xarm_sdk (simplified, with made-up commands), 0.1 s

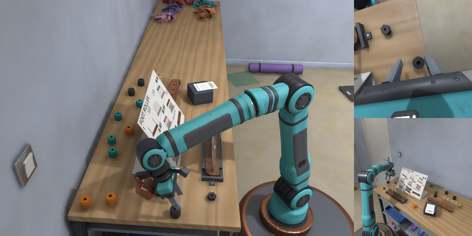R 450 483 923, -38 -13 -91, -31 95 0, 56. Base. Camera 164 1198 1824, 31 -75 -58, -92 -38 0
arm.set_servo_cartesian([450.1, 483.1, 923.4, -179.9, -23.9, -162.2])
arm.set_gripper_position(434)
base.move(0.0, 0.0, 0.0)

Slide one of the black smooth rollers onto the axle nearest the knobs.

arm.set_servo_cartesian([452.8, 486.2, 923.7, -179.9, -23.9, -162.2])
